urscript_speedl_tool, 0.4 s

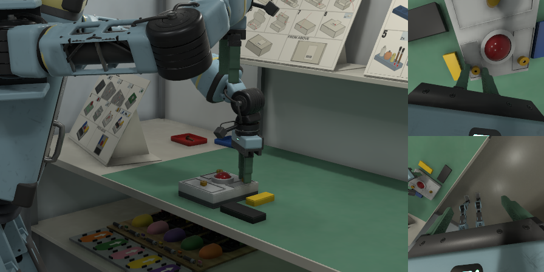R 55 190 1355, 0 100 0, 13 0 -99, 110. L 123 524 1717, 0 100 1, -29 -1 96, 27. Base. Camera 1362, 0 23 97, 100 -2 0

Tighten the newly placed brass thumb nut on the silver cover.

speedl(in_tool([0.000, 0.000, 0.000, 0.00, 0.00, 0.00]), a=5) # right
rq_move(0) # right
speedl(in_tool([-0.001, -0.002, 0.000, 0.01, -0.01, -2.06]), a=5) # left
rq_move(193) # left
set_base([0.000, 0.000, 0.000])
